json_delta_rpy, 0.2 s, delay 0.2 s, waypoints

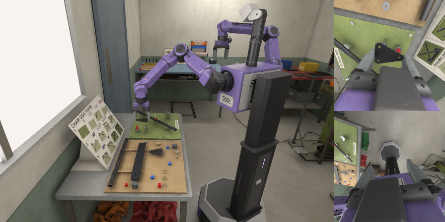R 357 -38 464, 0 0 -100, 0 -100 0, 94. L 347 588 118, 0 0 -100, 48 88 0, 78. Base. Camera -743 992 702, 80 -43 -41, -47 -88 1

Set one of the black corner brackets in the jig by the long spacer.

{"right": {"position": {"x": -0.4, "y": 0.3, "z": 0.1}}, "left": {"position": {"x": 12.6, "y": 2.1, "z": -3.2}, "rotation": {"roll": -0.3, "pitch": -0.3, "yaw": -0.3}, "grip": 0.72}}
